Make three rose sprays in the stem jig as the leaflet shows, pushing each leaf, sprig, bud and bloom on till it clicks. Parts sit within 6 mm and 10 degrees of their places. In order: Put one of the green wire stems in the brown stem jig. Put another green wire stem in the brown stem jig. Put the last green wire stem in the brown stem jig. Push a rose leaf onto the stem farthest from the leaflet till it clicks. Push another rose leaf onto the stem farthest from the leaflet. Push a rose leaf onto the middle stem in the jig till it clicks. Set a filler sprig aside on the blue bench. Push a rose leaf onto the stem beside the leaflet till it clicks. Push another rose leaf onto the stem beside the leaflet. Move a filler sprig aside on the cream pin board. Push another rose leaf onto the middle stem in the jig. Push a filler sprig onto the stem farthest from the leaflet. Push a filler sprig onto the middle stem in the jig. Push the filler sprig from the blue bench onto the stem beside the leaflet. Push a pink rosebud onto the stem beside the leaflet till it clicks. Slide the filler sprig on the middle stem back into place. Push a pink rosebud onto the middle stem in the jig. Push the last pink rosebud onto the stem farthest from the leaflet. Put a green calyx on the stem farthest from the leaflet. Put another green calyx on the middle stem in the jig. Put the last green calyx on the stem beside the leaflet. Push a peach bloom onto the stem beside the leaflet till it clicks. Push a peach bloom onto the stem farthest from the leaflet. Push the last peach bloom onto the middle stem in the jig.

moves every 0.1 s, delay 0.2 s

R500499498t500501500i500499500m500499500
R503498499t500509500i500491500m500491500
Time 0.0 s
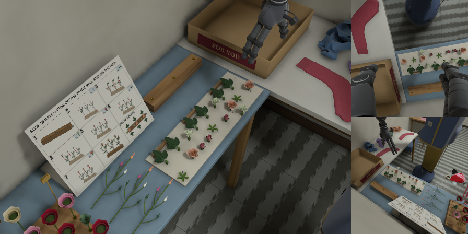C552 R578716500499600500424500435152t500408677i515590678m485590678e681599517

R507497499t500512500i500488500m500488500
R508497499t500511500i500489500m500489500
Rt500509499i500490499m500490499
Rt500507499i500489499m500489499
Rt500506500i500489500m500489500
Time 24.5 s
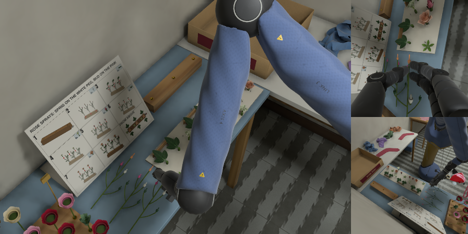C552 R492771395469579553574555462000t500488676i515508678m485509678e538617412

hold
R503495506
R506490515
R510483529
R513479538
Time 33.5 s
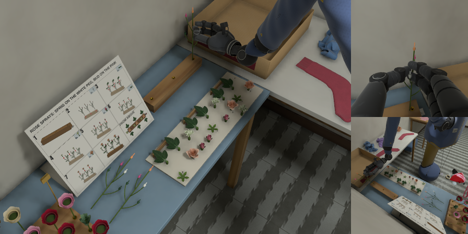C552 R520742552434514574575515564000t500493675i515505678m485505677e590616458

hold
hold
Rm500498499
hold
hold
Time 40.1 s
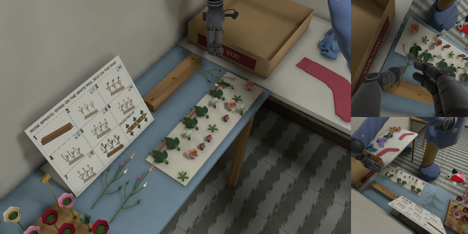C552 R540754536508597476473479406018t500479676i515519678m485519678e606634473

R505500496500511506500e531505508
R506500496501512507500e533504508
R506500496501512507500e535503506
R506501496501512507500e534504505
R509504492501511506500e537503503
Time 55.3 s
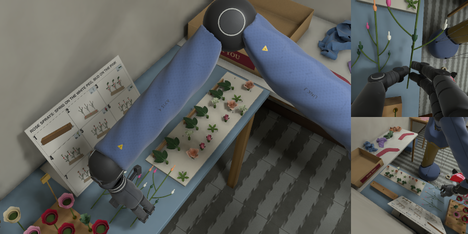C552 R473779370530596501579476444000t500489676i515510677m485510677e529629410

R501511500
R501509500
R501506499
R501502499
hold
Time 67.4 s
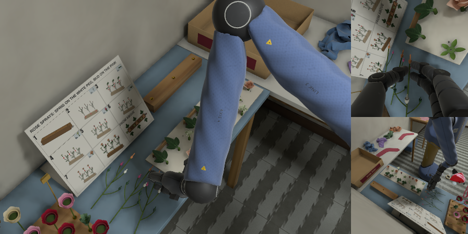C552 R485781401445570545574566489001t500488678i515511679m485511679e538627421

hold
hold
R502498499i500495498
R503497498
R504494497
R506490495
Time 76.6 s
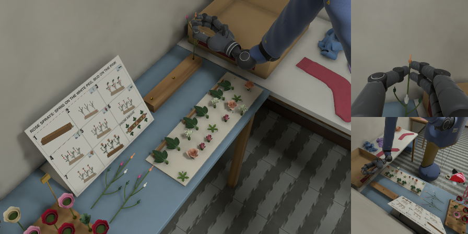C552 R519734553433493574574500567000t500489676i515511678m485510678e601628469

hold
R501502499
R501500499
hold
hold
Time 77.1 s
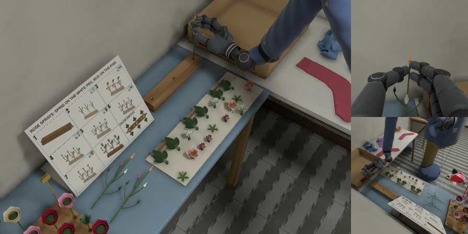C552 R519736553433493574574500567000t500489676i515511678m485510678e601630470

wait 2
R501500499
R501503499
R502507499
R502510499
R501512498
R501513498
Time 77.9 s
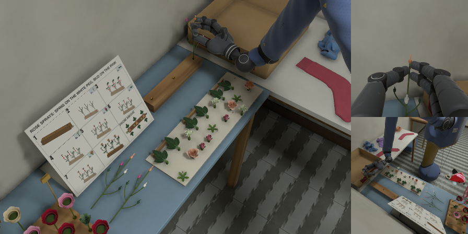C552 R519739553433494574574500567000t500489676i515511678m485510678e600633471

R501509499
R501504499
R501501499
hold
hold
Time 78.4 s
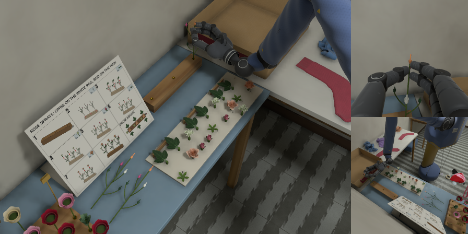C552 R519744553433493574574500567000t500489676i515511678m485510678e598638472

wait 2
Rt500503499i500498500m500496499
Rt500499500i500499500m500499500
Rt500498500i500501500m500502500
Rt500497500i500503500m500503500
Rt500497500i500505500m500504500
Rt500493500i500508500m500508500
Ri500506500
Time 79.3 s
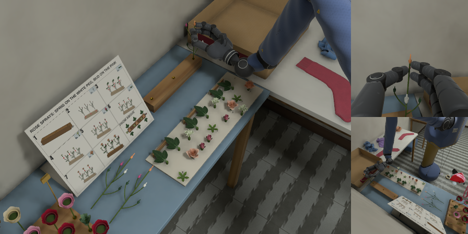C552 R519744553433493574574500567006t500485677i515513678m485513678e598638472

hold
hold
hold
R504498496
R507498491498500498500
R512497485496500496500
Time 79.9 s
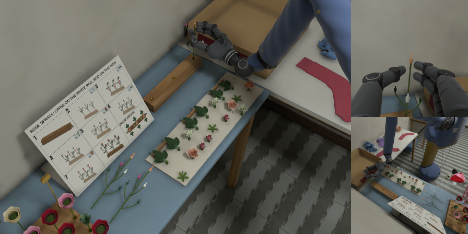C552 R519744553433493574574500567018t500479677i515519678m485520678e598638472

R517495479494500495500
R517499478494500495500e511478493
R512506482495500496500e508490497
R506511487497499497500e503502502
R499510490
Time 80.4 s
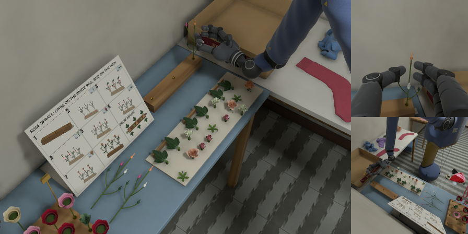C552 R526744544433504574574500567018t500479677i515519678m485520678e601627468

R495507489
R492503487
R490499487
R488498489
R486498491
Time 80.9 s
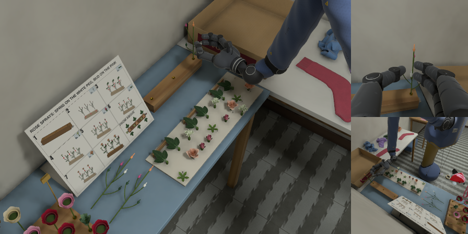C552 R523749538433507574574500568018t500479677i515519678m485520678e601629469

R485498493
R485499495
R486499497
R487498499
R490498500
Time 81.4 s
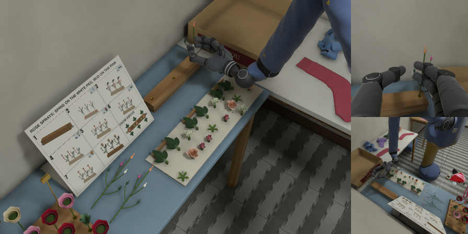C552 R516749535433507574574500568018t500479677i515519678m485520678e601629469

R492498500
R494498500
hold
R502498499
R505498498
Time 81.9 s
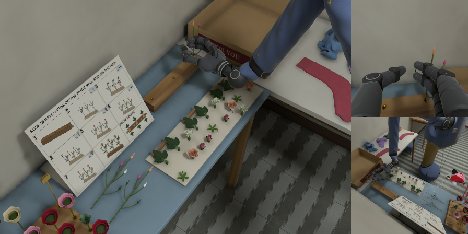C552 R510749535433507574574500568018t500479677i515519678m485520678e602630470

R507499498
R507499498
hold
hold
hold
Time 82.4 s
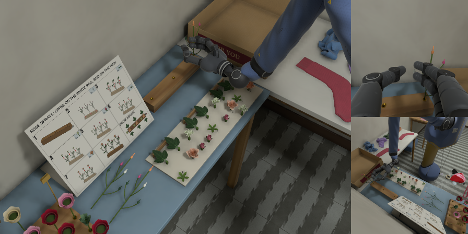C552 R512749535432507573574500568018t500479677i515519678m485520678e602629470

R505497494497500498500
R509497489494501496500
R513494481491502493500e520468488
R514496474488503492500e516460481
R509497472487505493500e511464481
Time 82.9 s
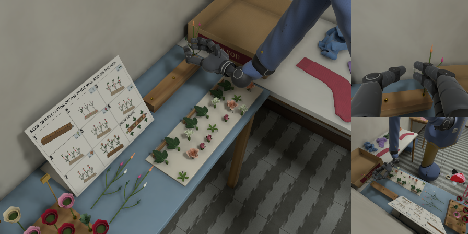C552 R515749531434516573574501567018t500479677i515519678m485520678e607621467

R501500474488507495500e509477488
R495501475488508496500e505486492
R493501474488508497500e501493495
R493500473488509498500e493496495
R492500471488511499500e483498494
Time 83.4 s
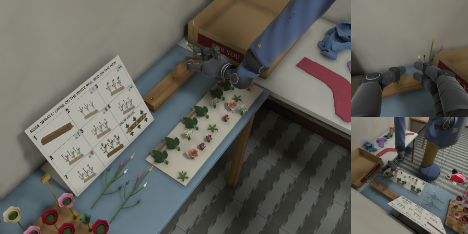C552 R516750515445538574582508557018t500479677i515519678m485520678e610608459

R490500469488512499500e475499492
R487502463485514500500e477505497
R485503457482516502500e482512503
R484503452481518504500
R484503451482518506500
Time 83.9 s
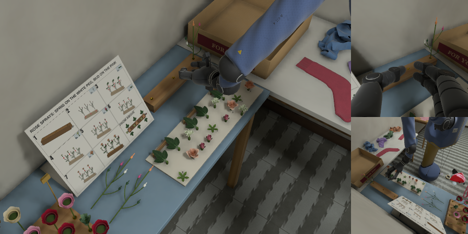C552 R511752499459555573591520536018t500479677i515519678m485520678e602607456

R483504450481518508500
R483504450481519510500e483514503
R484504451482518511500e481511500
R484504450484517512500e483514503
R484505451486516513500e486520507
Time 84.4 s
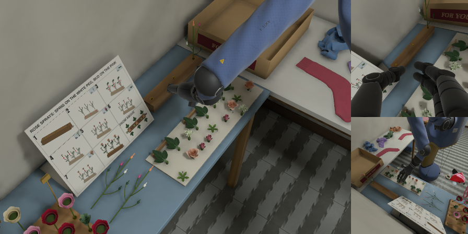C552 R502755470471574561591541493018t500479677i515519678m485520678e594612457

R485506451487516514500e484524508
R485506451489514512500e479523505
R485506450492510509500e472521500
R486506453496506506500e467518494
R488505457e465512488
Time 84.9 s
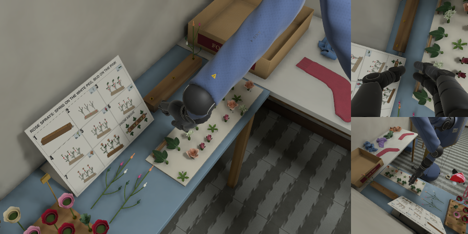C552 R495758447470579553577553465018t500479677i515519678m485520678e583621457

R489504461499500501500e466507483
R489504462
R489504461
R488504460
R488505458500500500500
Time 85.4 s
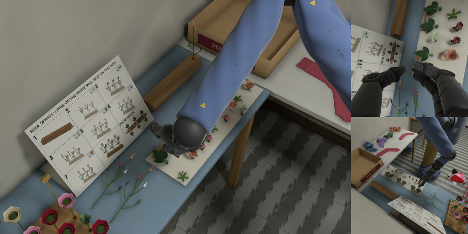C552 R488761424469579553575555462018t500479677i515519678m485520678e564623446

R487507456
R487508453
R487507456
R491504467
R495502479
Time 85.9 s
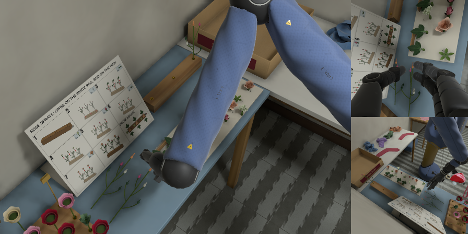C552 R482766401469579553575555462018t500479677i515519678m485520678e544620423

R499500491
hold
hold
hold
hold
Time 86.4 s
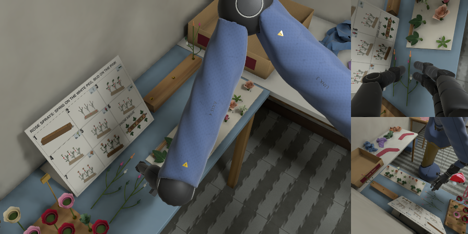C552 R481767397469579553575554462018t500479677i515519678m485520678e540620418

hold
hold
R502498501
hold
R502498500
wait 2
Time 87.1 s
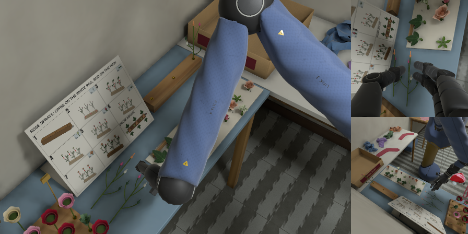C552 R481767398469579553575554462018t500479677i515519678m485520678e540620418

R500503502
R498508506
R495516512
R493521515500500501500
R493520514
R495516511
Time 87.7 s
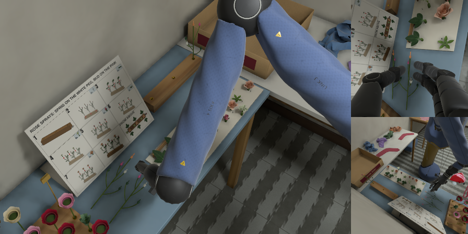C552 R478773402469579553575554462018t500479677i515519678m485520678e539624420

R496511508
R498508507
R499505505
R499503503
hold
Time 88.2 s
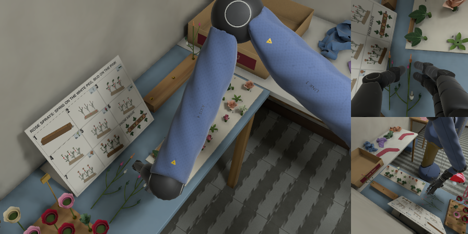C552 R476780407469579553574555462018t500479677i515519678m485520678e537629422

R501499499
hold
hold
hold
Rt500505500i500495500m500494500
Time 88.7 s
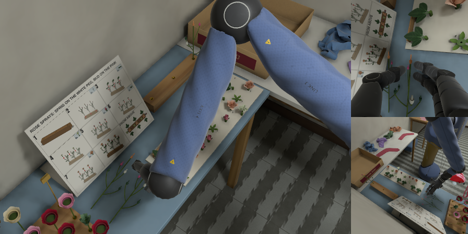C552 R476781407469579553574555462018t500479677i515519678m485520678e537630422

hold
Rt500505500i500495500m500494500
Rt500505500i500494500m500494500
Rt500505500i500495500m500494500
Rt500505500i500494500m500494500
Rt500505500i500495500m500498500
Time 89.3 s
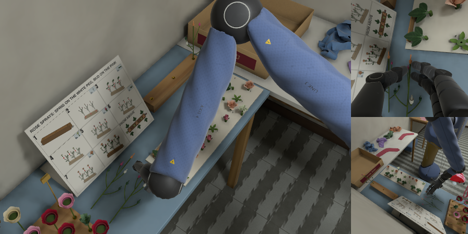C552 R475781407469579553574555462002t500487677i515511678m485511679e537630422

Rt500503498i500498499m500497498
Rt500506497i500496498m500495497
Rt500507496i500495497m500493497
Rt500508497i500494498
Rt500507497i500495498
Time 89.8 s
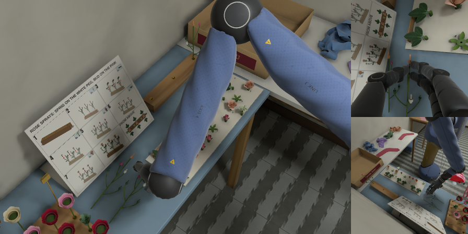C552 R475781407469579553574555462000t500488677i515510678m485510679e537630422

R501497500
R501496500
R501493499
R501489499
R501484499
R502480499
R502480499
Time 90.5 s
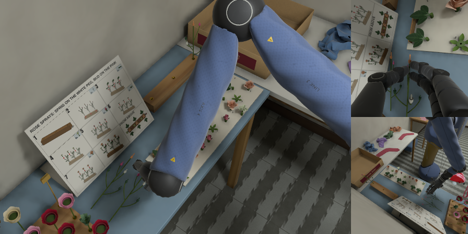C552 R475777407469579553574555462000t500488676i515510678m485510679e539627423

R501484499
R501490500
hold
hold
hold
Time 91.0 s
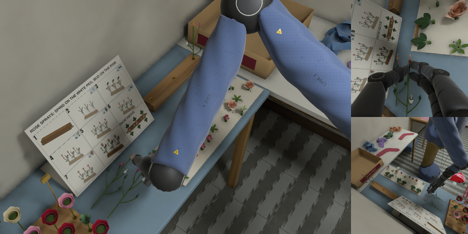C552 R475771407469579553574555462000t500488676i515510678m485510679e542624425

hold
hold
R504494506
R506489514
R510482526
R513477534
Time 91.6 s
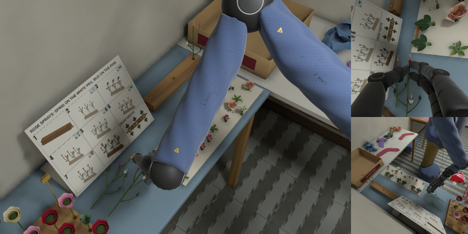C552 R476769410469579553575555462000t500488676i515510678m485510679e545624428

R515475538e538492531
R514475538501500500500e534474511
R514474537503498498500e530470503
R514473537505496495500e529479507
R515474538508493491500
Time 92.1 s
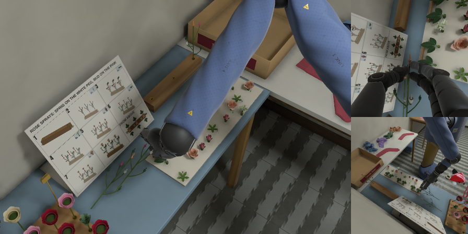C552 R482757429469579553576555464000t500488676i515510678m485510679e564614439

R515475541513490488500
R515475540517488487500
R515475540519487486500
R516475541520486487500
R517476542520486489500
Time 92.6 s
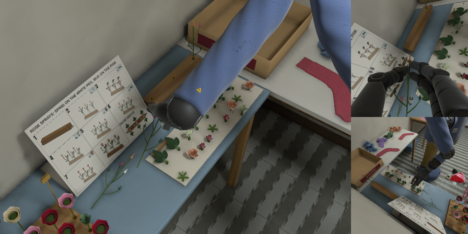C552 R490745451473571565590543491000t500488676i515510678m485510679e573604438

R518479543520487491500
R517480544521487493500
R517482544521487495500e502496497
R518483544521488496500
R519485545521488498500
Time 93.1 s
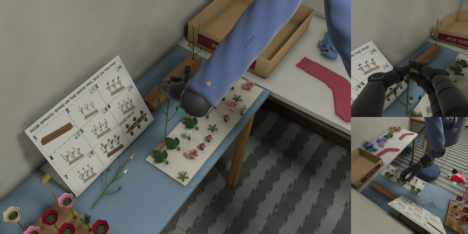C552 R498734478462546580592524529000t500488676i515510678m485510679e577598435

R518489545522487499500e496504502
R517493542521487501500e489506499
R516495538519488502500e485507497
R515496533517489503500e477508491
R512497526513492503500e468508484
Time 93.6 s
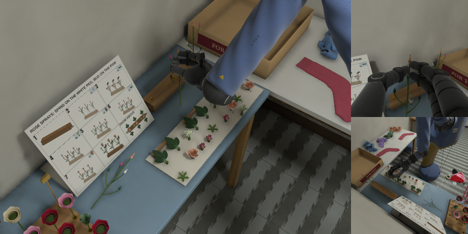C552 R504729498446519582584511553000t500488676i515510678m485510679e576598434

R509498520509494503500e462510479
R508499518508495502500e455514475
R509500518508495502500e448521473
R508500517508494502500e444529472
R507499516507494503500e449536479
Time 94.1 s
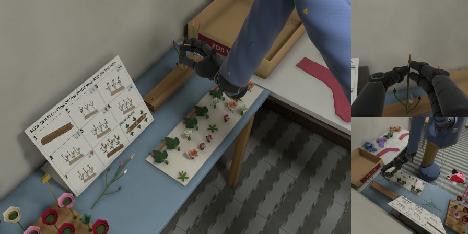C552 R509729511437502577577504563000t500488676i515510678m485510679e560603425

R506499511505496502500
hold
hold
hold
hold
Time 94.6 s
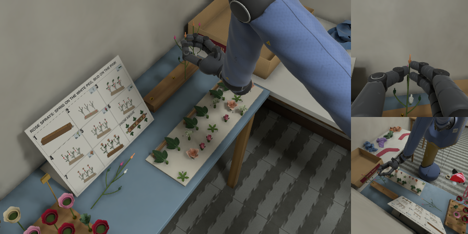C552 R510729516432495573573501568000t500488676i515510678m485510679e546612417

hold
hold
hold
R499499500
R495501502
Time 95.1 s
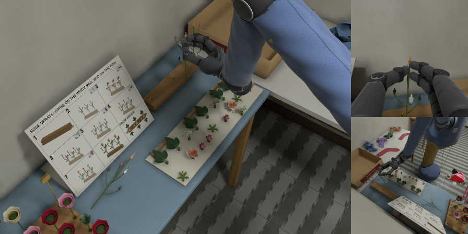C552 R510729516432495574574501568000t500488676i515510678m485510679e546612418

R490504505
R486505506
R485505507500500501500
R486505506
R489504504
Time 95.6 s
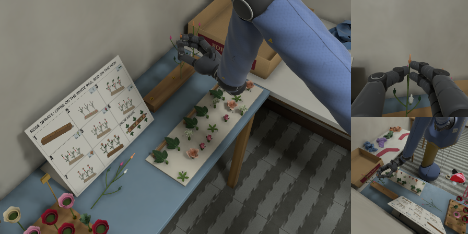C552 R503732519433494574574501567000t500488676i515510678m485510679e547614421

R493501502501500500500
R498499501
hold
R501499499
hold
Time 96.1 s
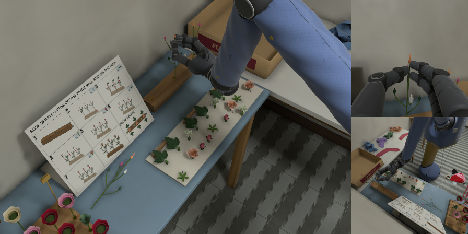C552 R500733520433493574574501567000t500488676i515510678m485510679e548616424

hold
hold
R501498501
R499498503
R497499505
R497500506499500501500
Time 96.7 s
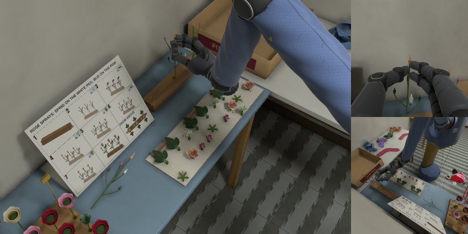C552 R499733521433493574574501568000t500488676i515510678m485510679e547616424

R498501505
R499502502
R501503500
R502503499
R501502499
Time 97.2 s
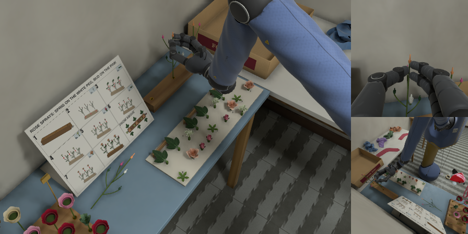C552 R498735523433494574574502567000t500488676i515510678m485510679e546619424

R501501499
hold
hold
hold
Ri500494497
hold
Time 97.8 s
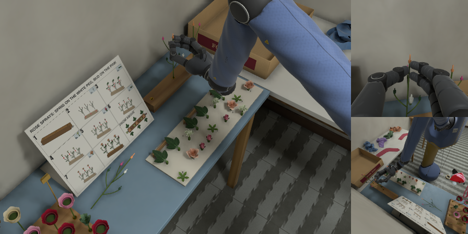C552 R498736523433494574574502568000t500488676i515510678m485510679e546619425

hold
R501500499
R501503499
R501507500
R502511500
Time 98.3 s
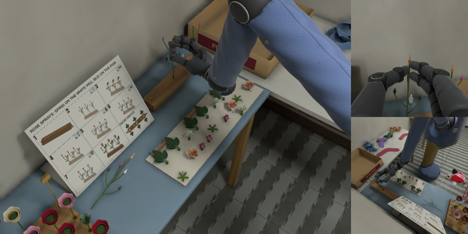C552 R498737523433494574574502568000t500488677i515509678m485510679e546620426

R502513499
R501512499
R501508499
R502504499
R501501499
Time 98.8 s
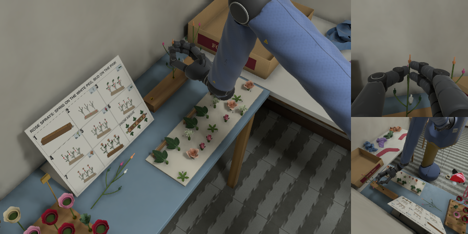C552 R498744523433493574574502567000t500488677i515509678m485510679e547625431

hold
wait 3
R502499499t500503499i500498500m500496499
Rt500501500i500500501m500499500
Rt500498500i500502500m500502500
Rt500497500i500503500m500503500
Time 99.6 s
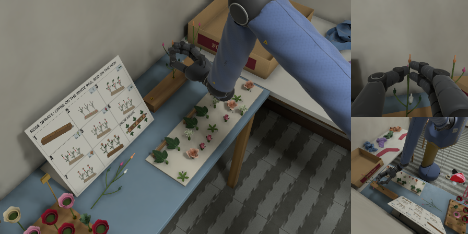C552 R498744523433493574574502568000t500488677i515509678m485510679e547626432

Rt500496499i500504499m500504499
Rt500492500i500508500m500508500
Rt500494500i500507500m500507500
Rm500505500
Ri500503500
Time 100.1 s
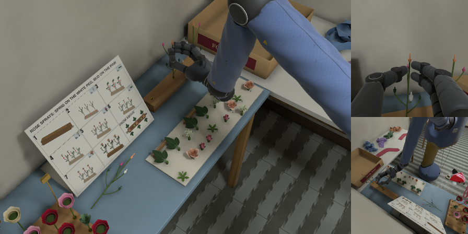C552 R498745523433494574574502568012t500482677i515515678m485516678e547626431

hold
R504498497499500499500
R508497493498500498500
R514496486496500496500
R520496481493500494500
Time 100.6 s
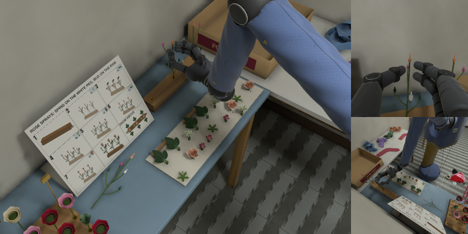C552 R499745522433495574574502568018t500479677i515519678m485519678e545624429

R518501481493500494500
R511509485496500496500
R504513490
R498509490499501500500
R495503488
